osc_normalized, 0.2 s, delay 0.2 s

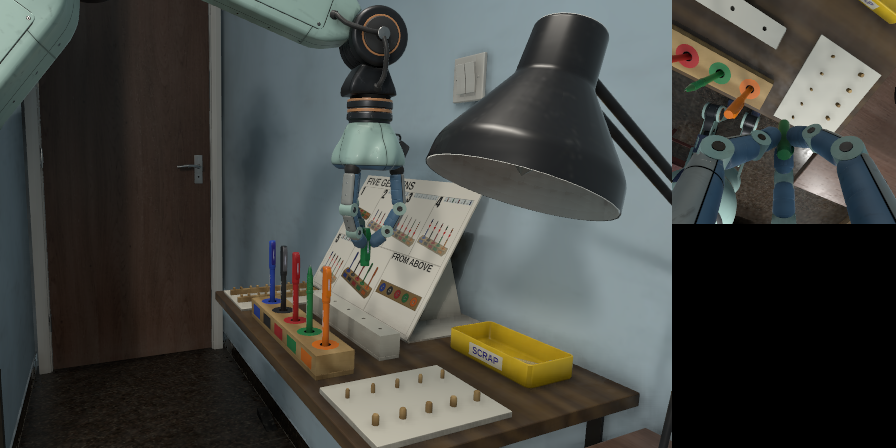R 471 -192 204, 0 0 -100, -21 -98 0, 7, tips 0 -12 146, 10 5 146, -10 5 146. Base. Camera 31 -698 309, 60 79 -13, 79 -61 2

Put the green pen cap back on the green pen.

[-0.009, 0.273, 0.001, 0.000, 0.000, 0.000, 1.00, 0.000, 0.000, 0.000, 0.000, 0.000, 0.000, 0.000, 0.000, 0.000, 0.000, 0.000, 0.000]
